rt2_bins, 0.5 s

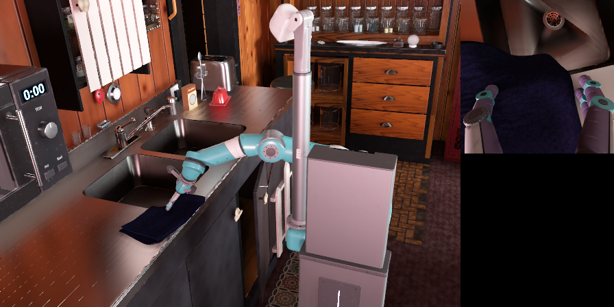R -48 619 934, 19 51 -84, 98 -19 10, 103, tips 0 -59 123, 10 59 124, -10 58 124. Camera -1278 -195 1839, 81 38 -45, 40 -91 -7

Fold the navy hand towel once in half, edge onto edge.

0 123 129 127 128 129 128 83 128 139 130 128 119 130 128 118 130
